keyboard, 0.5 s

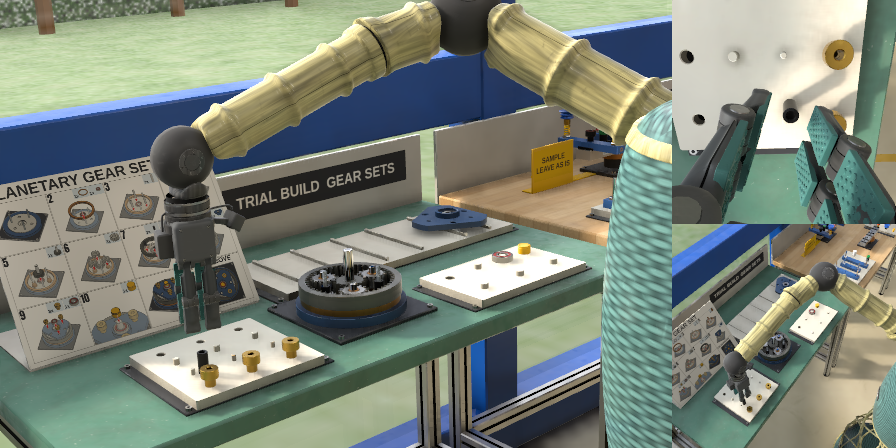R -227 507 1314, 0 100 0, 33 0 -94, 32. Camera 615, -2 28 96, 100 6 0

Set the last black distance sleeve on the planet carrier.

> a14 f13 s14 q2
